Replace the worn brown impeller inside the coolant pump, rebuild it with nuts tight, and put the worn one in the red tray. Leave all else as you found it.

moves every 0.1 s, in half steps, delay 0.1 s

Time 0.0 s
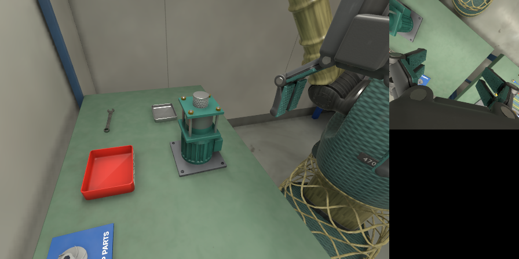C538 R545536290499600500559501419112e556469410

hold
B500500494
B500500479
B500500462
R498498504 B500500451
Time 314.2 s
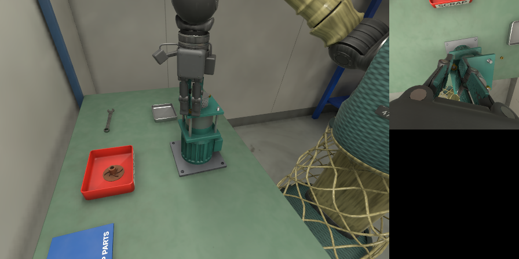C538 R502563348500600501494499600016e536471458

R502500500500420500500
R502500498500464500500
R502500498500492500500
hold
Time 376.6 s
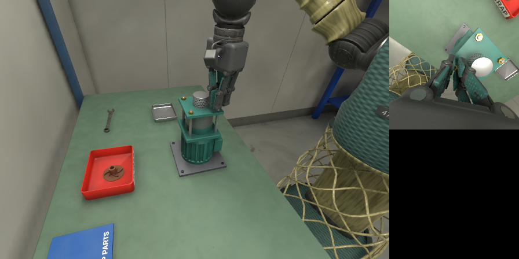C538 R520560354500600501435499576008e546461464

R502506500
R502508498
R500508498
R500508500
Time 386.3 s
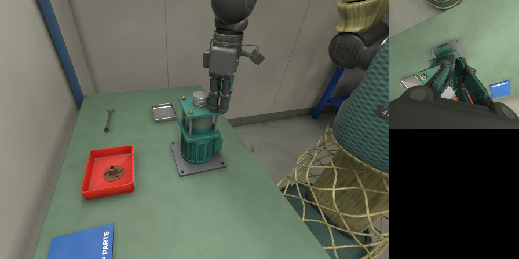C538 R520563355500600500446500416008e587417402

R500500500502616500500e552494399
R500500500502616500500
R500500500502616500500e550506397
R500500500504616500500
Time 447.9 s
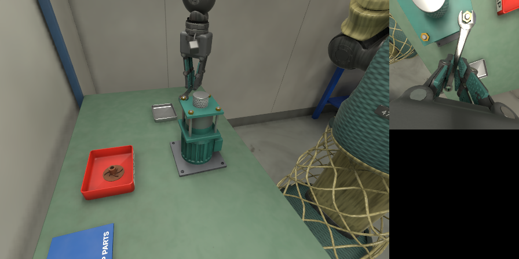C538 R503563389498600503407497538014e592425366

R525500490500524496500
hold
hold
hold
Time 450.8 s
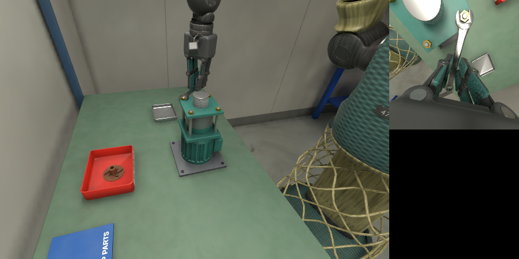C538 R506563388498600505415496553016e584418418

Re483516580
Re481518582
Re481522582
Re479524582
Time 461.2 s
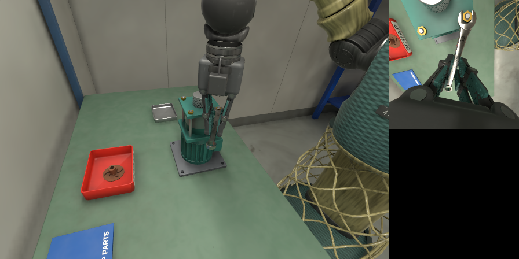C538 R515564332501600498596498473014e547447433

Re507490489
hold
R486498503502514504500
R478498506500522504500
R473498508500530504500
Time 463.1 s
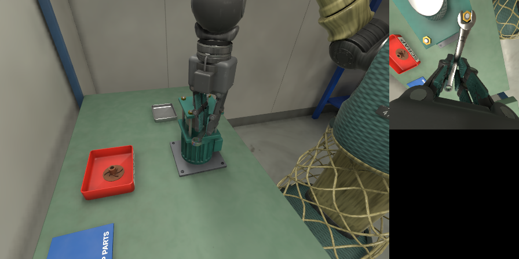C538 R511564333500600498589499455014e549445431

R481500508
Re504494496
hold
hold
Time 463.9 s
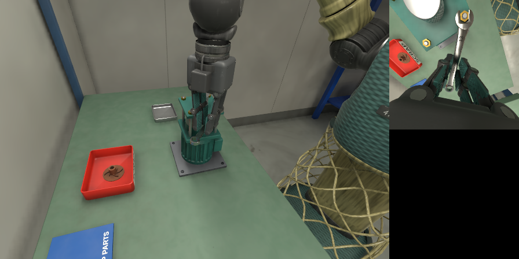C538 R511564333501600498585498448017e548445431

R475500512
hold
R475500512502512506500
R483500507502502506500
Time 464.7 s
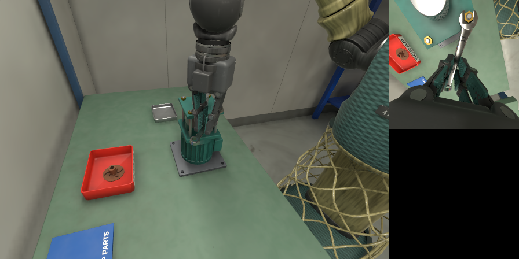C538 R511564333500600498591499458013e548445431

R501498488502498502500
R496498478
R496492472
R498468482e504496496
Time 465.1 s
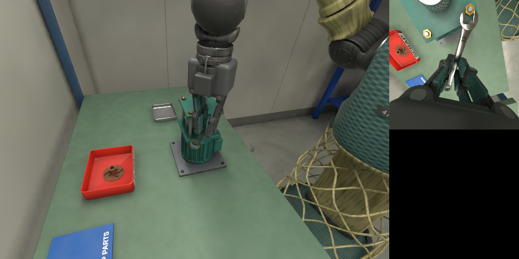C538 R511563329499600499591500458013e548445427

R500444496e513490517
R493436509500496500500e514490527
R479444516500492500500e509498529
R451462536500488500500e496512543
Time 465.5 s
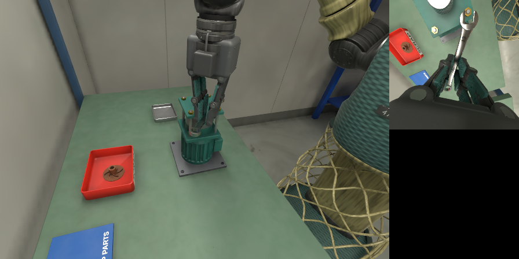C538 R509551330499600499592501461013e551443432

R425480561502486500500e484526553
R406490576500486500500e479536558
R400498581500486500500e478540554
R400502579502484500500e480542548
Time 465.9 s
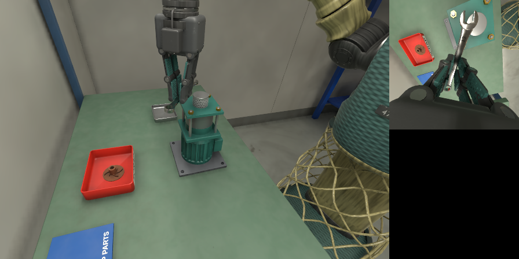C538 R490548345500600499596500471013e546450444

R402504579502484502500e479540540
R400508579502486502500e479540536
R398510579500486502500e477542532
R400516579500486502500e476544526
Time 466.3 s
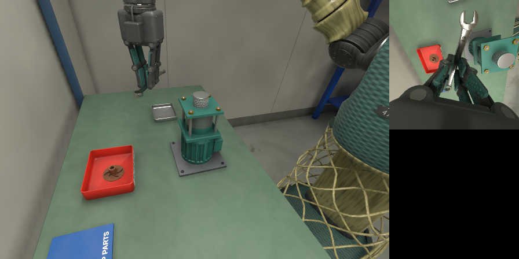C538 R468550362500600499598500482013e542460452

R402522579502484502500e476546520
R402526577502484502500e473548512
R402532575500486502500e473548508
R406542574500486502500e470550503
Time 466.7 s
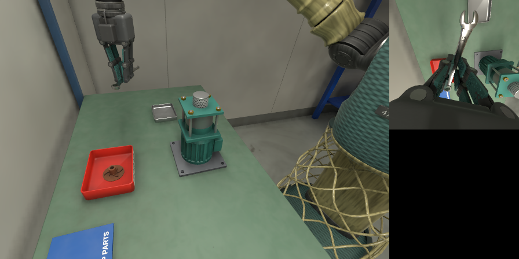C538 R447556379501600500600499493013e536470456

R410550570502484502500e468556499
R417558563502484502500
R426564556500486502500
R436572550500486502500
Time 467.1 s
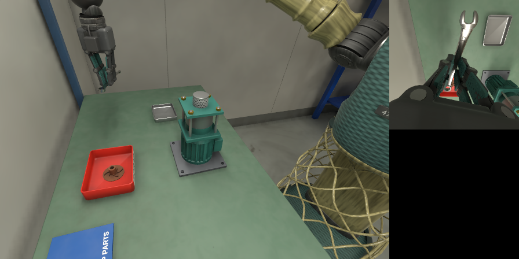C538 R429568393501600500600499505013e529483455

R443580543500484504500
R455590532502484504500
R464598525502486502500e475562488
R475608516500486502500e475566490
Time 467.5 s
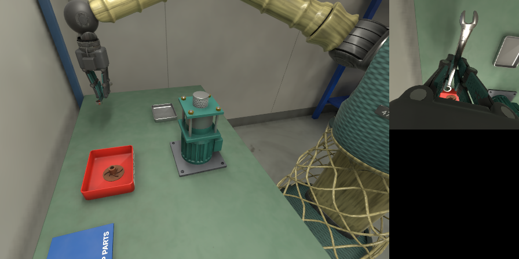C538 R419587402501600501599499516013e523495452

R485612509500486502500e479562490
R494602502500490502500e483552489
R500586498500494502500e485542489
R502562496e487534491
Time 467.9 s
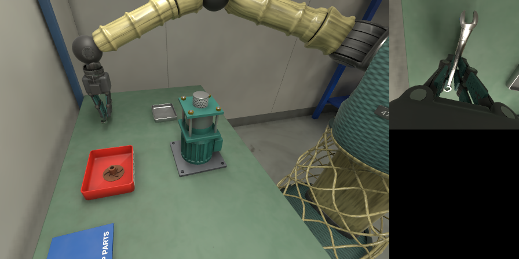C538 R417609404500600501597499523013e519507450

R502540496
R502520498
hold
hold
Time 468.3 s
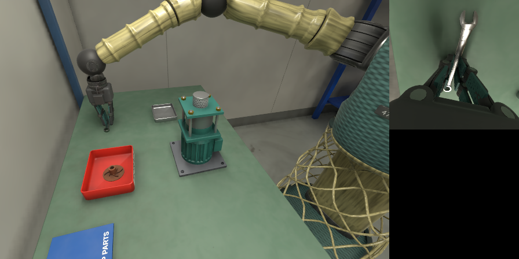C538 R417615404500600501597500524013e518510449

R502500498500500500527
hold
hold
hold
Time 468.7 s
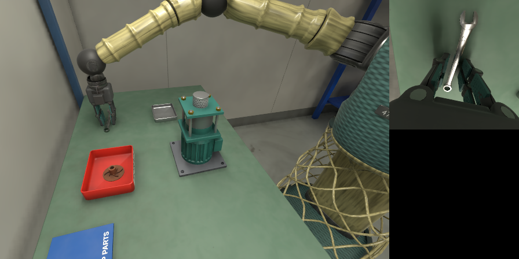C538 R417615403500600501597500524040e518510449

hold
hold
R500486500
R500460500
R502428498
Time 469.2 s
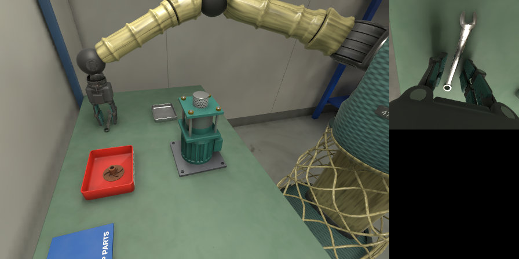C538 R416611404500600501597500524040e519508449

R502406498
R502398498
R502406500e511462507
R502422500e511470507
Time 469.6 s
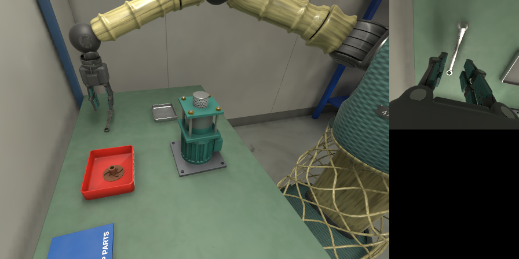C538 R417591403499600501597500524040e522498452

R500440500e506478501
R500460498e504484498
Re502494498
hold
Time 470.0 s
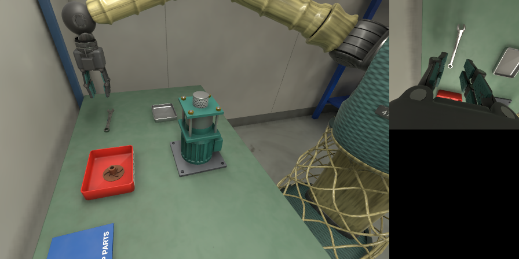C538 R417582403500600501597500524040e523495452

hold
hold
R502496498
hold
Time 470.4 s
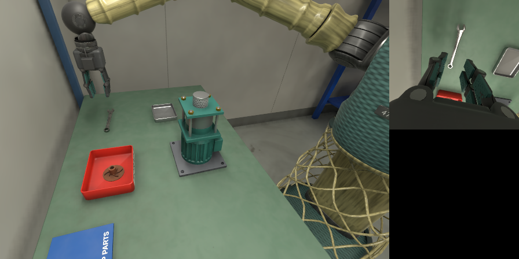C538 R417582403500600501597500524040e523495452

hold
hold
hold
hold
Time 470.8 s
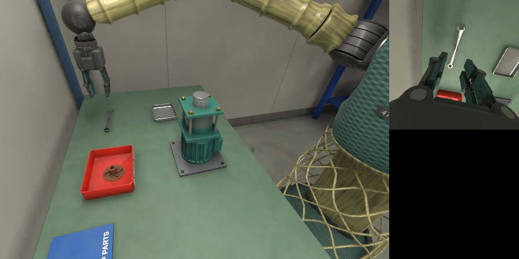C538 R417582403500600501597500524040e523495452

hold
hold
hold
hold
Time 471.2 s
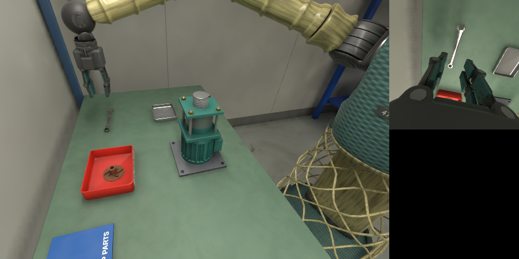C538 R417582403500600501597500524040e523495452

done
